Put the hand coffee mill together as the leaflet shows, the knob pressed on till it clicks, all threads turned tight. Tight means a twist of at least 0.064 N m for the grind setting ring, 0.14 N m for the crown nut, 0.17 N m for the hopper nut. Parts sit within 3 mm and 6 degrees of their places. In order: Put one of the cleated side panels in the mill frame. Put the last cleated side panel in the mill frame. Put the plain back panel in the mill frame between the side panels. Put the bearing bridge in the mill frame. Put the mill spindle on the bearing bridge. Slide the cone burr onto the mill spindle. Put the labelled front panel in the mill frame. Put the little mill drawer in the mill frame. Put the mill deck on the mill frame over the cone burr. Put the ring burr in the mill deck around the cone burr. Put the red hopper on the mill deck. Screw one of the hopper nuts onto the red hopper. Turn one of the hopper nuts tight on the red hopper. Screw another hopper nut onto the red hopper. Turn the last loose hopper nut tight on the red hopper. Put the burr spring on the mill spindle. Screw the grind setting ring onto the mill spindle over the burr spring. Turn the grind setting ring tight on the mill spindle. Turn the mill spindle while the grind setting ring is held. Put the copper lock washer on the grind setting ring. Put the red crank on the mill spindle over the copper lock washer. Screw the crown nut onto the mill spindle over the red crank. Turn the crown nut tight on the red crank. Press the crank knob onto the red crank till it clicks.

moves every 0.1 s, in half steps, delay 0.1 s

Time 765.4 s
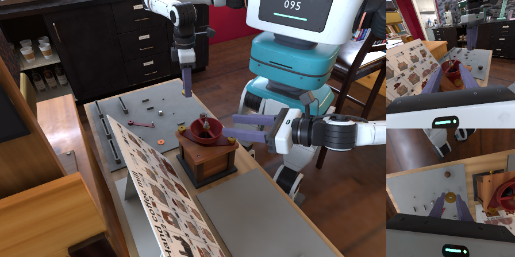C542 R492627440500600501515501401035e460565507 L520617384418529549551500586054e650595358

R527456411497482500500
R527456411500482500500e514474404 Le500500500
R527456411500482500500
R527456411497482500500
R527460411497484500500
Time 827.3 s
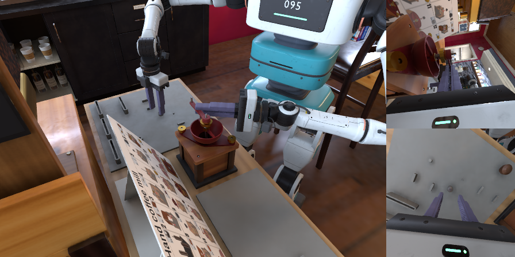C542 R458658456500600500572500430048e465571529 L497619407401500514500400500004e636619374

R484496461500538500500
R485498462500536500500
R484498461499536501500
R484498461499536501500
R484496461500536500500
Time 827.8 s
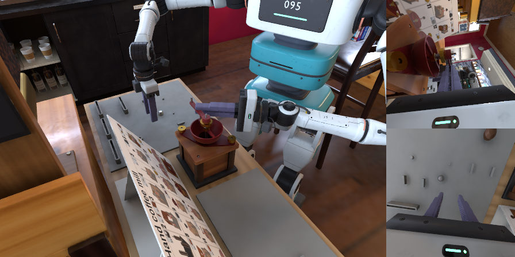C542 R454657445500600500543500410048e462572519 L497619407401500514500400500004e636619373

R485496460500538500500
R487498461500538500500
R485498462500536500500
R484496461499536501500
R484496461499536501500
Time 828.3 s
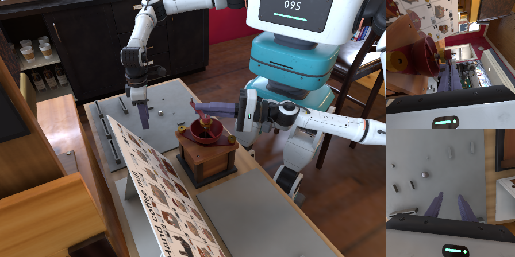C542 R450656434500600500509500400048e461574508 L497619407401500514500400500004e636619373

R484496461500536500500
R485498462500536500500
R487500464500532500500
R489502468499528501500
R492510479499520501500
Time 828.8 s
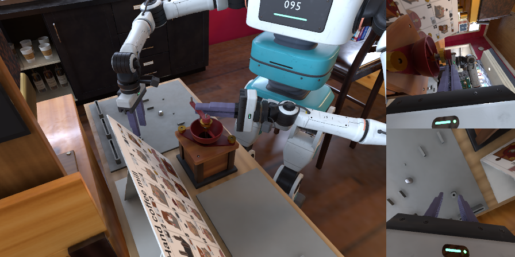C542 R446656424501600500475500403048e461576497 L497619407401500514500400500004e636619373

R495516490499510501500
R498514496501504501500
hold
R499500499500500500500
R499500501
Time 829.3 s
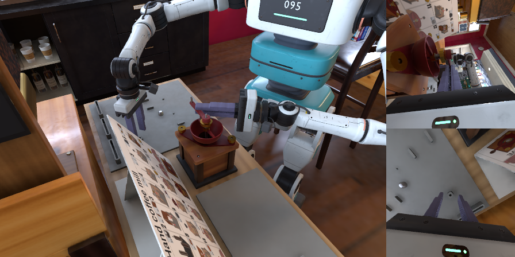C542 R445658421500600501468501405048e462577493 L497619407401500514500400500004e636619373

R499502501
R501510501
R503520503
R501530501
R500534500
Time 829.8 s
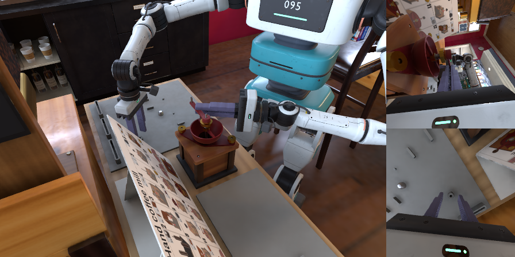C542 R445661422500600500468500405048e462578493 L497619407401500514500400500004e636619373

R500526500
R501516499
R500508500
hold
hold
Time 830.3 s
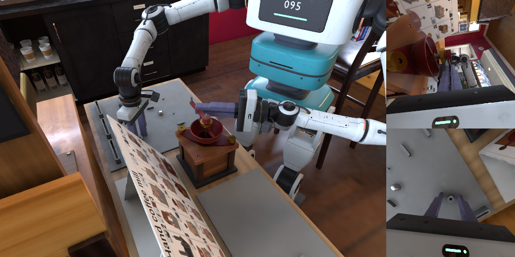C542 R445666422500600500468500405048e463581492 L497619407401500514500400500004e636619373

R500500500499500499460
R500500500499500499460
R500500500500500500460
R501500499500500500460
R500500500500500500475
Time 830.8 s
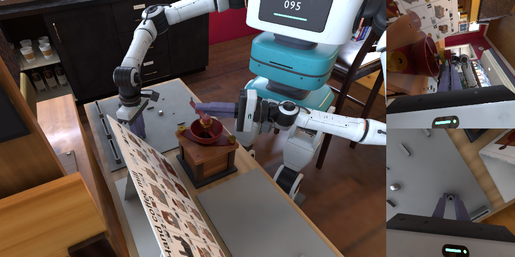C542 R445666422500600500468500405024e463581493 L497619407401500514500400500004e636619373

hold
hold
hold
hold
hold
R500500500500500500524
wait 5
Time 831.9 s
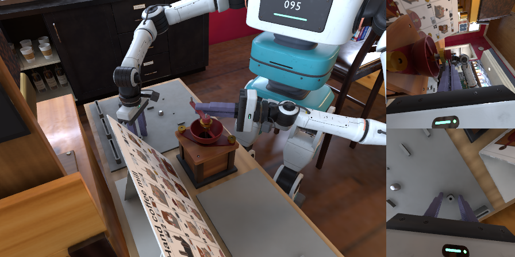C542 R445666422500600500468500405048e463581493 L497619407401500514500400500004e636619373

R500492500
R500474500
R500462500500496500500
R501460499500488500500
R500470500500480500500
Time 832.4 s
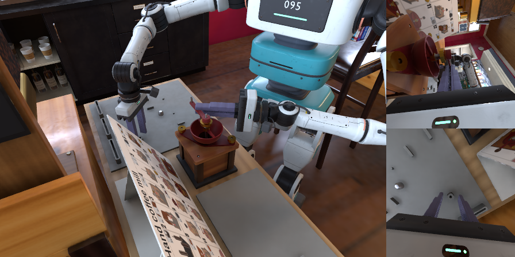C542 R445661422500600500469500405048e462579494 L497619407401500514500400500004e636619373

R499486499500470500500
R499498499500464500500
R500502500500462500500
R500504500500464500500
R499504499500466500500
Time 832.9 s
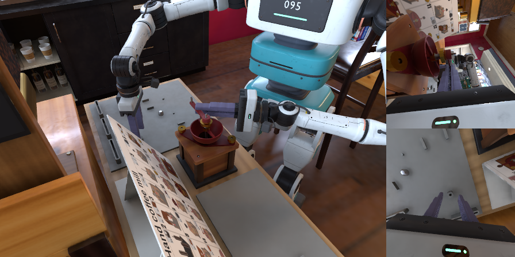C542 R445657422500600499497499400048e462577495 L497619407401500514500400500004e636619373

R499504499500472500500
R500502500500482500500
R500502500500490500500
hold
hold
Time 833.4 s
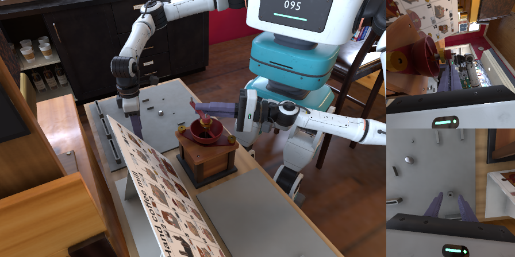C542 R445658422500600499520499402048e462577494 L497619407401500514500400500004e636619373

hold
R500486500
R500470500
R500450500
R500434500
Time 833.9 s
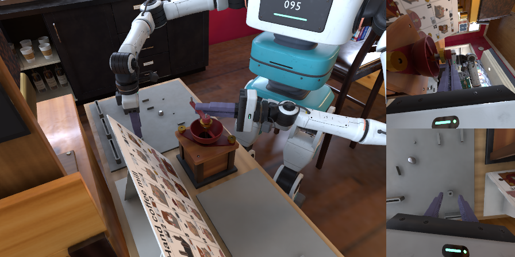C542 R445654422500600499520499402048e461576495 L497619407401500514500400500004e636619373

R500418500
R500412500e494460497
R501418499
R500432500
R500452500
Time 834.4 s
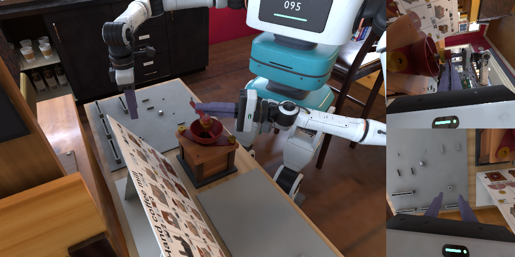C542 R445632422500600499520499402048e460567496 L497619407401500514500400500004e635619373

R500468500
R500486500
hold
hold
hold
hold
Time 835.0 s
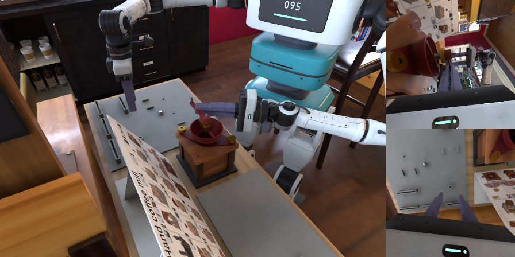C542 R445626422500600499520499402048e460564496 L497619407401500514500400500004e635619373

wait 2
R500510497500496500500
R499522499500490500500
R500538500501482501500
R499548501501474501500
R500558500500468500500
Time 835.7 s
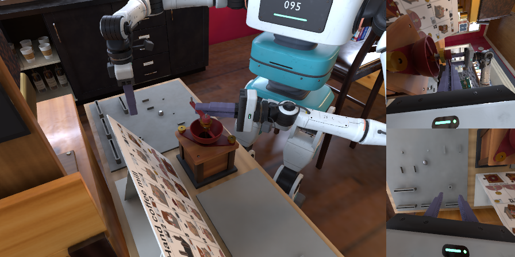C542 R445630422500600500527500404048e460566495 L497619407401500514500400500004e635619373

R499564501500468500500
R499568501500466500500
R500566500500466500500
R500562500500470500500
R497556500500476500500
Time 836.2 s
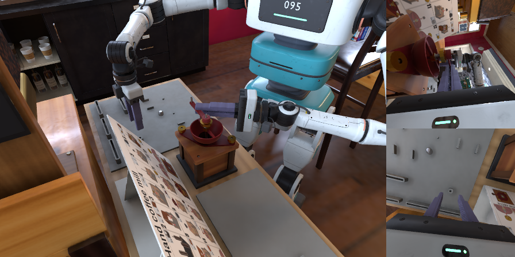C542 R445648422500600500556500417048e461573495 L497619407401500514500400500004e635619373

R499542499500486500500
R500530500499494501500
R500516500
R499504501500500500500
R500500500
